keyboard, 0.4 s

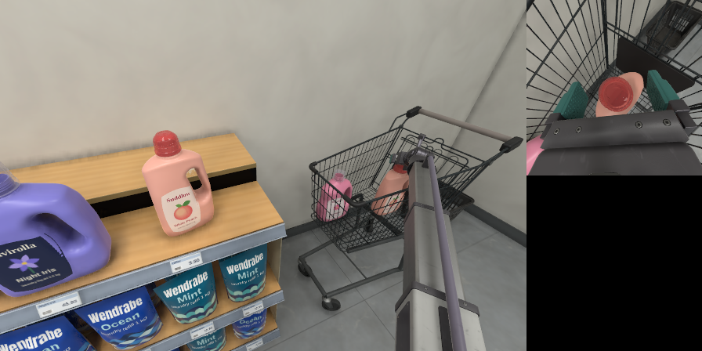R 649 531 876, 28 56 78, 94 0 -34, 94. Base. Camera 1334, 0 57 82, 100 0 0

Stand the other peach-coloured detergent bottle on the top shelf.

> f9
